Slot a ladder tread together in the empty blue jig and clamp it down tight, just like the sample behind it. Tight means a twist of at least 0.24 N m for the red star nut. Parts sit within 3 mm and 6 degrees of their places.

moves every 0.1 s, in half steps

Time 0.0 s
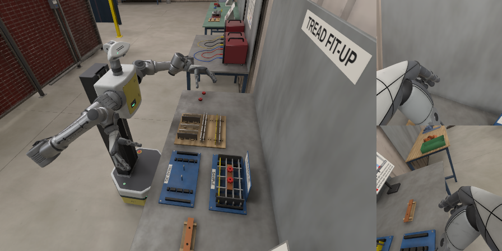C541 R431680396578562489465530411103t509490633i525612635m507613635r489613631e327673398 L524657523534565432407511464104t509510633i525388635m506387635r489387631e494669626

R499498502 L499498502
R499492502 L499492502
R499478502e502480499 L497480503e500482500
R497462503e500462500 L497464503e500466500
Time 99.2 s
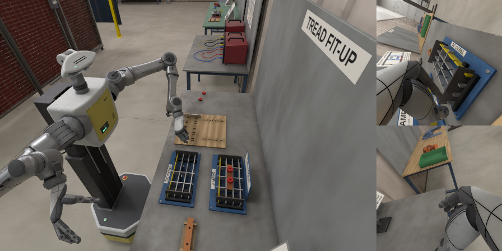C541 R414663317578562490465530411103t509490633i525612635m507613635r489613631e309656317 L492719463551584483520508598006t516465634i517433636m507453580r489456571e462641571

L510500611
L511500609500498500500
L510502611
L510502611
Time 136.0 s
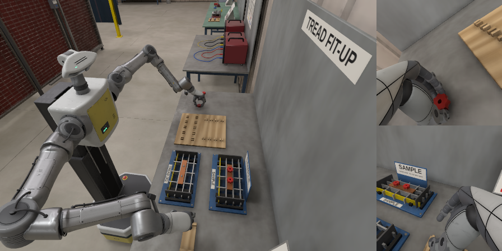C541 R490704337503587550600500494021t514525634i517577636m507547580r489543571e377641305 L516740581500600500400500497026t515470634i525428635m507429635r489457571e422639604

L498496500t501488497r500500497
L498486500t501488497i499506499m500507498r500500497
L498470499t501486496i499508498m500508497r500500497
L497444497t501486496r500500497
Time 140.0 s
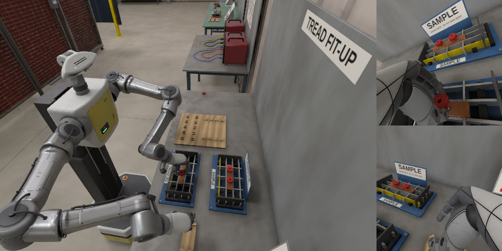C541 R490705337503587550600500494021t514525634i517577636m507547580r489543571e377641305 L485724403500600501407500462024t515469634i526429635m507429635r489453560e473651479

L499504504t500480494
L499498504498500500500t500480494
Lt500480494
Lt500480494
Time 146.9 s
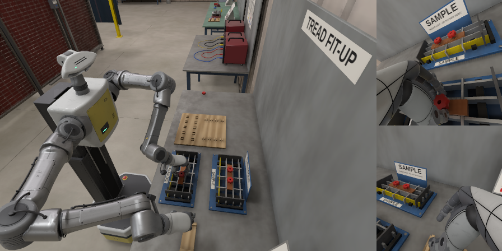C541 R490705337503587550600500494021t514525634i517577636m507547580r489543571e377640305 L485727403500600500407500462024t515471634i526431635m507431635r489456566e464624467

L497496503500524500500t501481495r500499497
L497498503500568500500t501480494r500499497
L497498503498600500500t501480494r500499497e528478569
L497498505499612502500t501480494
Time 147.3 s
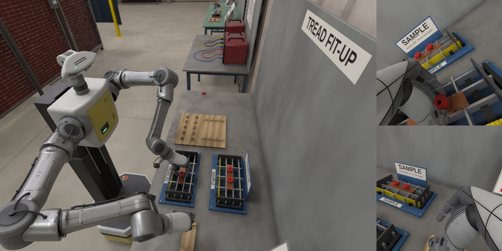C541 R490704337503587550600500494021t514525634i517577636m507547580r489543571e377641305 L485727403500600500401500514024t515471634i526432635m507431636r489455562e468621475

L497498505500614502500t501480494r500499498
L497498503498614500500t501480494e531508589
L497498505498612500500t501481494r500498499
L497498505499612502500t501480494
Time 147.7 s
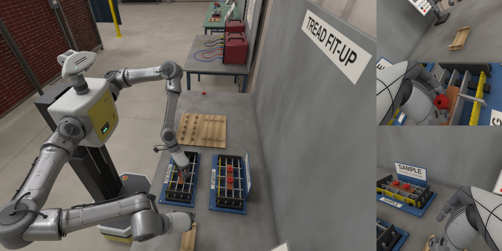C541 R490704337503587550600500494021t514525634i517577636m507547580r489543571e377641305 L485727403501600501444499583023t515471634i526432635m507431636r489453560e474621492

L499498504499614502500t501480494
L499496504497614503500t501480494
L499496504499612502500t501480494e496510470
L499496502498612500500t501480494
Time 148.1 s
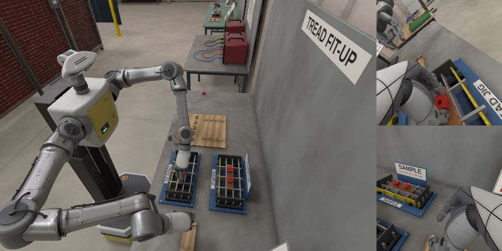C541 R490704337503587550600500494021t514525634i517577636m507547580r489543571e377641305 L485727403501600500524500597024t515471634i526432635m507431636r489453560e474621494

L499498502500612500500t501480494
L499496502500612502500t501480494e494574429
L498496500500614502500t501480494e492604430
Re506506500 L500496502502612500500t501479494e483622424
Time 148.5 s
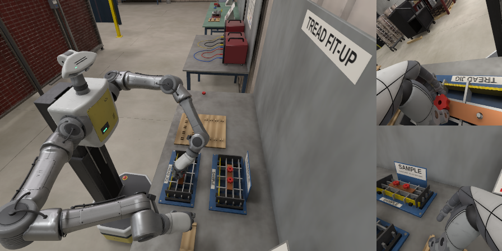C541 R490704337503587550600500494021t514525634i517577636m507547580r489543571e377641305 L485727403500600499588501547024t515471634i526432635m507432636r489453560e473635482

Re506506500 L500496502502586500500t500489498i499505499m500505498e476602430
Lt500501500i499500500m499500500
L499498502i500500499m500500499
Lt500501500m500499500
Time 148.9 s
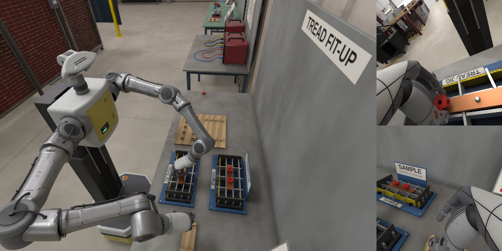C541 R490704337503587550600500494021t514525634i517577636m507547580r489543571e377641305 L485727403500600500598500521027t515473634i526430635m506430636r489453560e471646474

L499498502502498500500t500501500i500500499
L499498502500496500500i500499500m500499500
L499498502500472500500t499504500i499495501m500495500
L499498504500430500500t499504500i499492501m500493500r500502505
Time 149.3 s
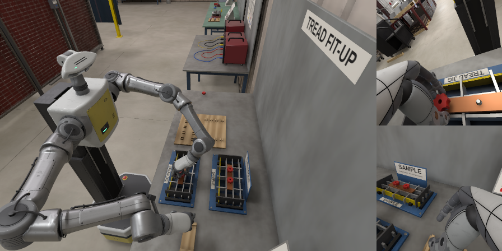C541 R490705337503587550600500494021t514525634i517577636m507547580r489543571e377641305 L485727403500600500595500530031t514474634i526428635m506428636r489453560e472645476

L497496505500402498500t500502500
L497496505498392499500i500498499m500498499r500501506
L497494503496388501500t500499500r500501506
L496494501496388501500i500501500
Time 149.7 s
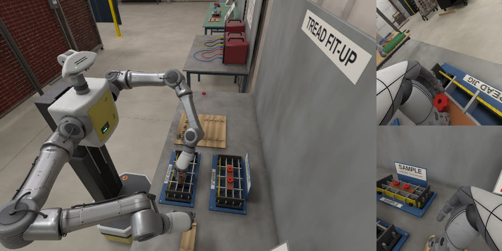C541 R490704337503587550600500494021t514525634i517577636m507547580r489543571e377641305 L485727403500600501538499592037t514476634i525423635m506423635r489456569e477634495

L496496501498390499500r500501503
L496496501498390499500
L496496501498390499500
L497496503498390499500r500500501
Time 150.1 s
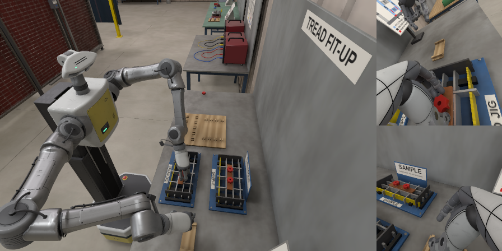C541 R490705337503587550600500494021t514525634i517577636m507547580r489543571e377641305 L485727403499600500460500591037t514476634i525423636m506423635r489456571e472616491

L499496502500390498500e449448406
L501498504501388498500e464484425
L500502506503388497500e486522446
L498502507503390497500e508562465
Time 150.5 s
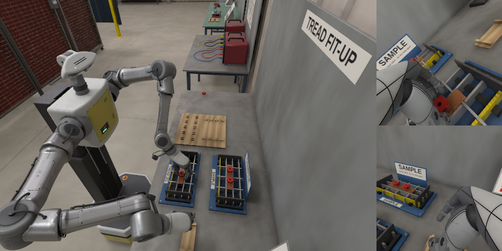C541 R490704337503587550600500494021t514525634i517577636m507547580r489543571e377641305 L486726403499600498405500532037t514476634i525423636m506423635r489456571e466612477

L496502507503390497500e512584468
L494500508504390499500
L493500504504414499500t501497500i500504500m500503500
L492498500504454499500t501495500i500505500m500504500
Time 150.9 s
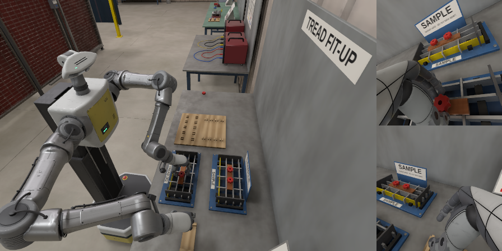C541 R490705337503587550600500494021t514525634i517577636m507547580r489543571e377641305 L485727403500600499406499465034t514474634i525425636m506424635r489456572e466624469

L494498501502484500500i500506500m500504500
Lt501496500i500506500m500504500
Lt501496500i500501499m500504500
Lt500501500i500500499m500504500
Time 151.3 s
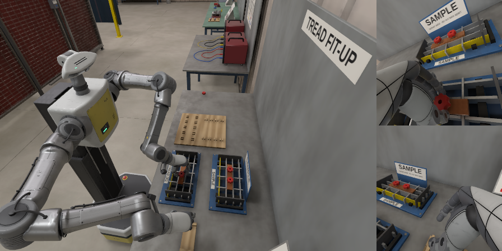C541 R490704337503587550600500494021t514525634i517577636m507547580r489543571e377641305 L485727403500600500407499462027t515472634i526428635m506429635r489456572e465625468

Lt500499500i500503500m501500500
L498498500500524498500t501490498i499507499m500503499r500500498
L499498502500568498500t502482495i499511497m500507497r500500497
L499498504500600500500t502478493i498512496m499510496r500500497e527480567
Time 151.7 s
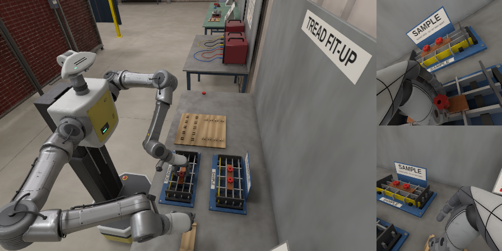C541 R490705337503586550600500494021t514525634i517577636m507547580r489543571e377641305 L485727403500600500400500494024t515470634i526431635m507429635r489456569e467624472

L499498504500610500500t502479493r500500497
L499498504498612500500t502479493m500510496r500500497e533498591
L499498504499612502500t502479494r500500497
L499498504499614502500t502479494r500500497e522504579
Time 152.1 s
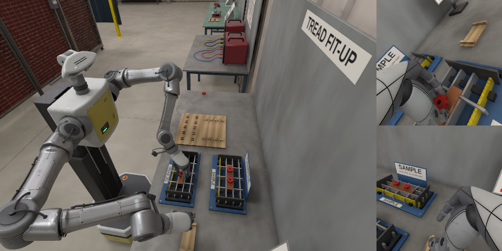C541 R490704337503587550600500494021t514525634i517577636m507547580r489543571e377641305 L485727403500600501428499570024t515470634i525431635m507430635r489456565e473621489

L499496504498614500500t502479493r500499497
L499496504498612500500t502478494r500499497
L500498502499612502500t502479494r500499497
L500498502499612502500t502479494
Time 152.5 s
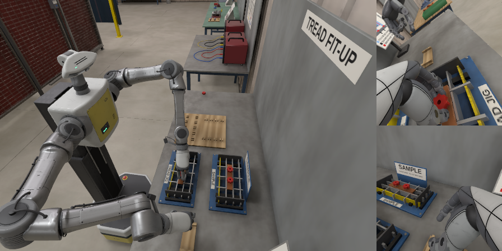C541 R490704337503587550600500494021t514525634i517577636m507547580r489543571e377641305 L485727403501600501493499600024t515470634i525431635m507430635r489455562e475621495

L500496502499612502500t502478494r500499499e493524448
L500496502499612502500t502478494r500498499
L500496500500612502500t502478493i499510498m500509497e495576433
L498496499500612500500t501478493e496606435
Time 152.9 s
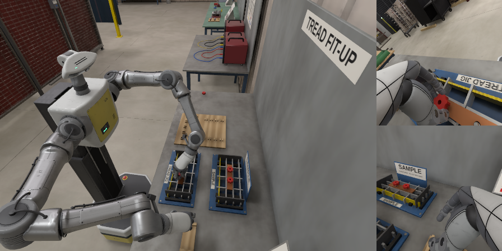C541 R490704337503587550600500494021t514525634i517577636m507547580r489543571e377641305 L485727403500600500577500564024t515470634i526431636m507430635r489453560e473628484

L498496500500612500500t501478493e486622429
Re508504500 L499498502502586501500t501489497i499505498m500504498e478604431
L498498500502540501500t500501500i499500500m500500499
L498498500502508500500
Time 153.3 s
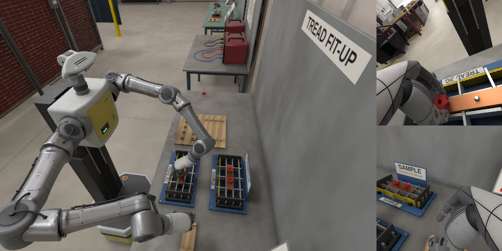C541 R490705337503587550600500494021t514525634i517577636m507547580r489543571e377641305 L485727403500600500598500521026t515472634i526430636m507429635r489453560e471646474

L499498502500498500500t500501500i499500500m499500500
L499498502500496500500i500500499m500499500
L499498502500496500500t500501500i500499499m500499500
L498498500500472500500t499505500i500495499m500495500r500500501
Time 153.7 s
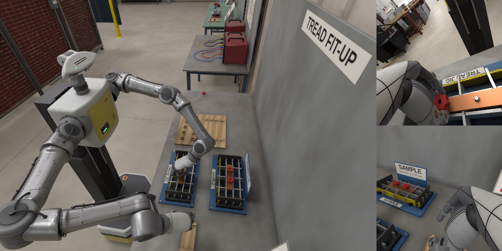C541 R490705337503587550600500494021t514525634i517577636m507547580r489543571e377641305 L485727403500600500597500525029t515473634i526428635m507428635r489453560e471646474

L497498503500430498500i500493500m500494500r500502505
L498498507500400498500t500502500m500496500r500503507
L498494507498390500500i500498500r500503507
L497494503496390501500r500501505
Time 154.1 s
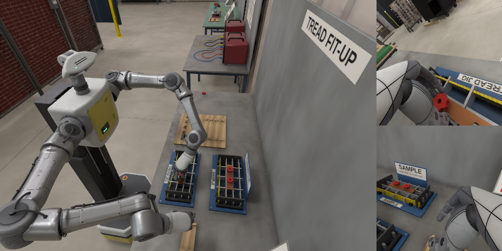C541 R490704337503587550600500494021t514525634i517577636m507547580r489543571e377641305 L485727403500600501556499583038t514476634i526422635m507423635r489456568e476636491

L496496501496390501500r500500504
L496498501498390500500
L496496501498390499500r500500501
L496496501498390499500
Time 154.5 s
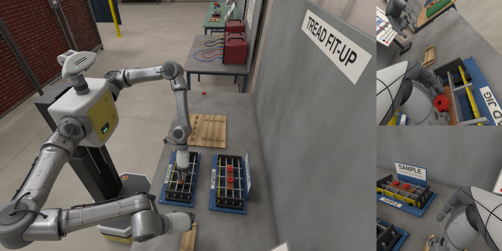C541 R490705337503587550600500494021t514525634i517577636m507547580r489543571e377641305 L485727403499600500479500598037t514476634i526423635m507423635r489456571e475621495

L497496503500390498500
L499498504500388498500e448444402
L501498504501388496500e461480419
L500500506503390497500e483520442
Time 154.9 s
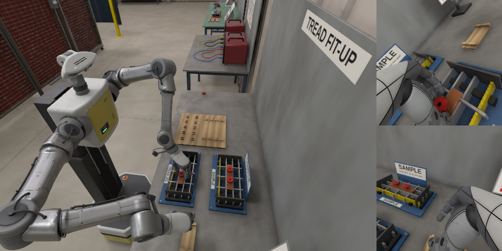C541 R490705337503587550600500494021t514525634i517577636m507547580r489543571e377641305 L485727402499600498419500559037t514476634i526423635m507423635r489456571e466610478

L498502507503390497500e505558464
L496502507504390499500e507572461
L496500507504390499500
L493500504504412499500t501496500i500502500m500503500
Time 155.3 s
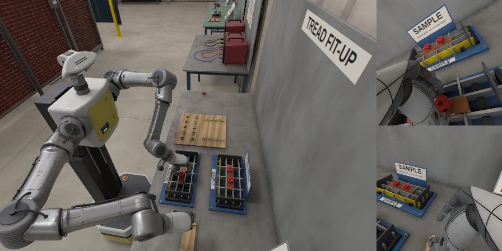C541 R490705337503587550600500494021t514525634i517577636m507547580r489543571e377641305 L486727403499600498403499474037t514476634i526423635m507423635r489456571e466621471

L490500501504454499500t501495500i500504500m500504500
L494498501503484497500t501495500m500504500
L499498504501496498500t501496500i500504500m500504500
Lt501496500i500504500m500504500
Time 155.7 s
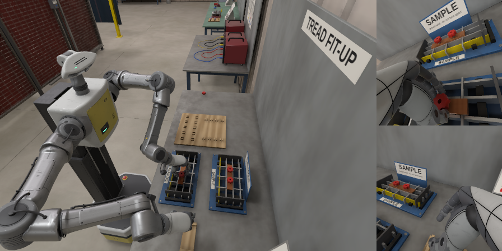C541 R490704337503587550600500494021t514525634i517577636m507547580r489543571e377641305 L485727403500600500408500462028t515471634i526427635m507428635r489456571e463623466

Lt500501500i500504500m500505500
Lt500499500i500499500m501500500
L499498502500524500500t501490497i499502499m500503498r500500499
L499498502500570500500t502481495i499506498m499506497r500500497e516480539
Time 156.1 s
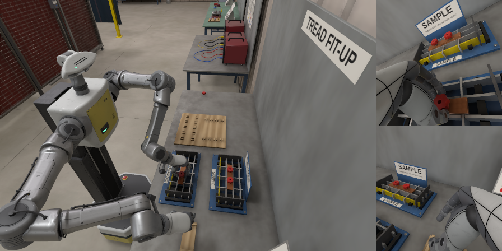C541 R490705337503586550600500494021t514525634i517577636m507547580r489543571e377641305 L485727403500600500403500475026t515470634i526429635m507429635r489456570e464623467

L499498502500600500500t502477493i498510497m499510496r500500497
L499496504498610500500t502478494r500500497e533486582
L499496504498612500500t502479494i499508498r500500497
L499496504498614500500t502479494r500500497e533506591
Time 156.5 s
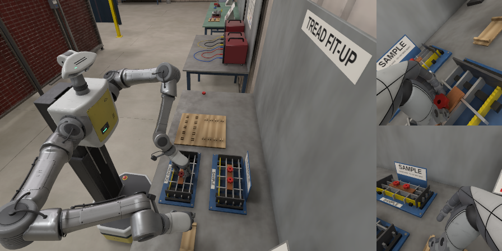C541 R490704337503587550600500494021t514525634i517577636m507547580r489543571e377641305 L485727403501600501415500553024t515469634i525430635m506429635r489456566e470619483

L501496504499614502500t501479493r500500497
L501496504499612502500t501479493r500499497
L500496502498612500500t501479493r500499497
L500496502498612500500t501479494
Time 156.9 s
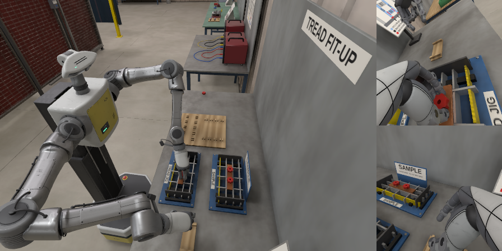C541 R490704337503587550600500494021t514525634i517577636m507547580r489543571e377640305 L485727403501600501482499598024t515470634i526430635m506430635r489455562e475620495

L500496502499612502500t501479494r500499498e500520477
L500496500499614502500t501479494
L500496502500612502500t501478493m500508497r499499499
L498496500499612502500t501478493
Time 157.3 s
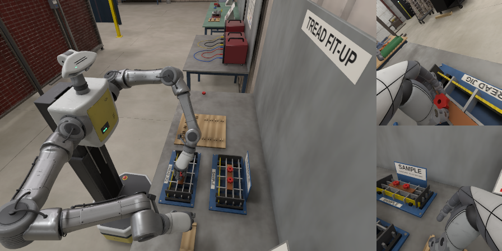C541 R490705337503587550600500494021t514525634i517577636m507547580r489543571e377640305 L485727404501600500561500579024t515470634i526430635m506430635r489454560e474626488

L498496499499614502500t501479493e490600428
Re506508500 L498496499500612500500t501479493e483622424
L498496500502584500500t500489497i499504499m500504498
L496496501504540501500t500501500i500501500m500501500
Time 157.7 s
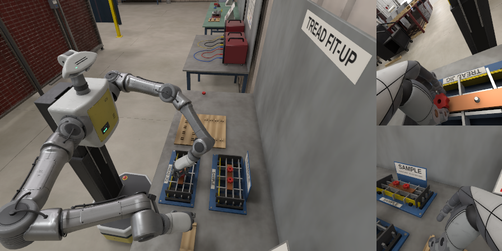C541 R490705337503587550600500494021t514525634i517577636m507547580r489543571e377641305 L485727403500600499597500522025t515470634i526429635m507429635r488454560e471644475

L496496501502508500500i500500499m500500499
Lt500501500i500499500m500499500
L497498503500496500500
Lt500501500i500499500m500499500
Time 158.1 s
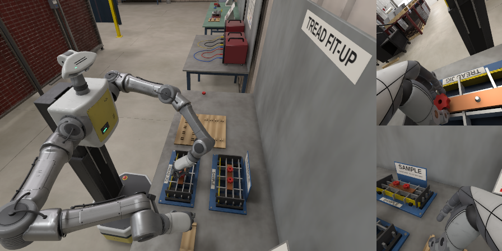C541 R490704337503587550600500494021t514525634i517577636m507547580r489543571e377641305 L485727403500600500597500523028t515472634i526428635m507428635r488454560e470645474

L497500503500474500500t499504500i500496500m500496500r500500501
L497500503500430500500t499505500i500495500m500496500r501502505
L500496506500400500500m500496501r501501506
L500494506498390500500t500501500r500501506
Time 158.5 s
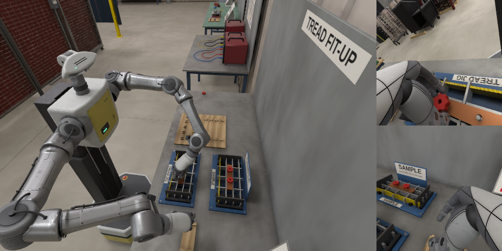C541 R490704337503587550600500494021t514525634i517577636m507547580r489543571e377641305 L485727403500600501572499569038t514477634i526423635m507423635r489455566e475638485

L497494505498390499500t500499500r500501506
L496496501498390499500
L496496501498390499500
L496496501498390499500r500500501
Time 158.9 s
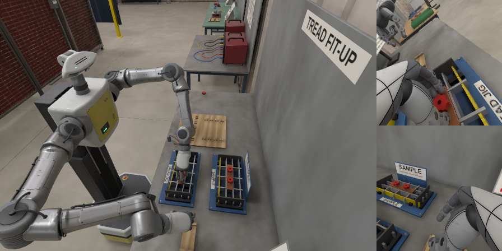C541 R490705337503587550600500494021t514525634i517577636m507547580r489543571e377641305 L485727403500600501499499600037t514476634i526423635m507423636r489456571e476625496

L499496502498388499500
L499498502498388499500
L500498502500390498500e454452410
L501498504501390496500e466484422
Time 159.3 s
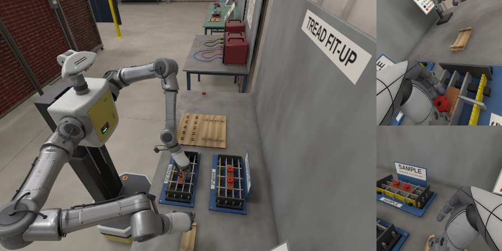C541 R490704337503587550600500494021t514525634i517577636m507547580r489543571e377641305 L485727402499600499426500567037t514476634i526423635m507423636r489456571e468611483

L500498506501390496500e486522446
L498500507501390498500e508564467
L496502507504390499500e507576461
L496502507504390501500
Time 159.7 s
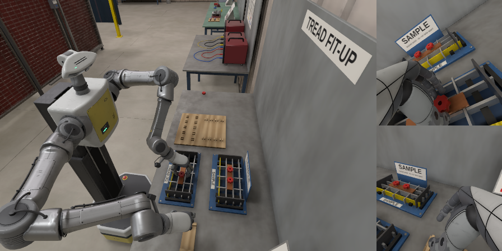C541 R490704337503587550600500494021t514525634i517577636m507547580r489543571e377641305 L486727403499600498400499493037t514476634i526423635m507423636r489456571e468621475

L493500504504412499500t501496500i499502501m500504500
L492498502504452499500t501495500i499504501m500506500
Lt501495500i500505500m500506500
L499498504501496498500t501496500i500507500m500506500
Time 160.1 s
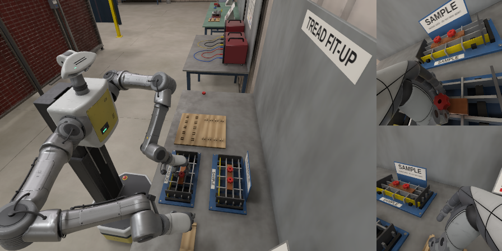C541 R490704337503587550600500494021t514525634i517577636m507547580r489543571e377641305 L485727403499600500408499462028t515472634i526427636m507428636r489456571e465625468

Lt500501500i500506500m500501500
Lt500499500i500501500m500502499
Lt501490498i499503499m500505498r500500499
L496498501500526500500t502483496i499506498m500508497r500500497
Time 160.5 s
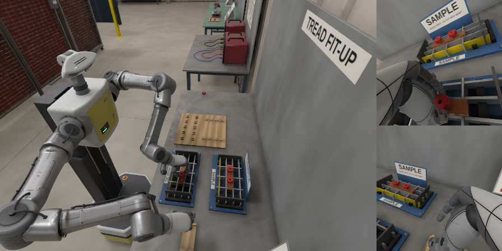C541 R490705337503587550600500494021t514525634i517577636m507547580r489543571e377641305 L485727403500600500407500463026t515471634i525429636m507429636r489456571e465625467

L499498502500570500500t502483496i499507498e517480541
L500498502500600500500t501484496i499509497m500509497r500500497
L499498502498610500500t501483495i499509497m500509497r500500497e531484581
L499498502499612502500t502480494i499510497m500510496r500500497
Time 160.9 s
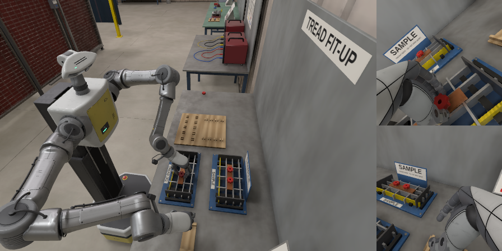C541 R490704337503587550600500494021t514525634i517577636m507547580r489543571e377641305 L485727403500600501406500535024t515470634i526430635m507430636r489456566e470621479

L499498502499612502500t502478493i499510497m500511496r500500497e531506589
L499496502498612500500t502478493i498511497r500499497
L497496503498612500500t502477493r500499497
L496498501497612503500t502478493m499511496r500499497
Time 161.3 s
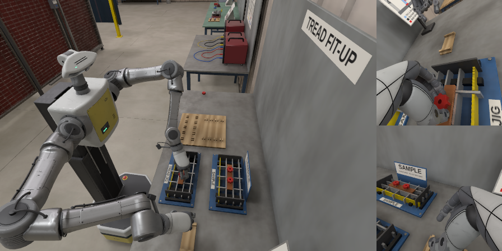C541 R490705337503587550600500494021t514525634i517577636m507547580r489543571e377641305 L485727403501600501462499593024t515470634i526430635m507430636r489455562e475621495

L498498500497612503500t502478493r500499498
L499496502499614502500t502478493e494506469
L499496502500612502500t502478493m500510496r500498499
L498496500500612502500t502477493
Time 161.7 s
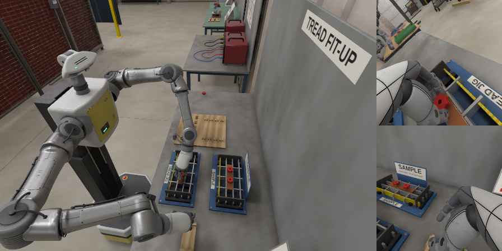C541 R490705337503587550600500494021t514525634i517577636m507547580r489543571e377641305 L485727403501600500544499590024t515470634i526430635m506431636r489453560e474622491

L496496501499612502500t502478493e496576435
L496496501500612502500t502478493e495608439
L498496500502612500500t502477493e485624425
L499496502502584500500t501488497i499505498m500505498e478602431
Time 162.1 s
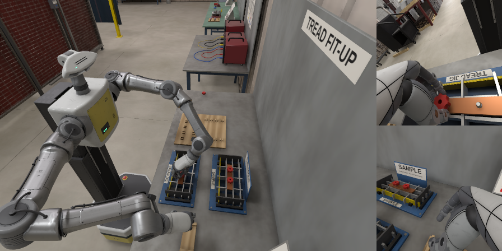C541 R490705337503587550600500494021t514525634i517577636m507547580r489543571e377640305 L485727403501600499596500530024t515470634i526430636m507431636r489453560e472641478

L497496503502538501500t500501500i500501500m500501500
L497498503i500501500m500500499
L499498502500498500500t500501500i500499500m500499500
L499498504500496500500
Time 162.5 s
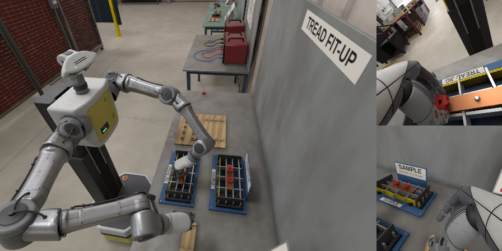C541 R490704337503587550600500494021t514525634i517577636m507547580r489543571e377640305 L485727403500600500598500522028t515473634i526428636m507429636r489453560e471647474

L499498502500494500500t500501500i500499500m500499500
L499498502500472500500t499505500i500495500m500495500r500500501
L497498503500432500500i500494500m500492500r500502505
L497498505500400500500t500502500i500496500m500495500r500501505
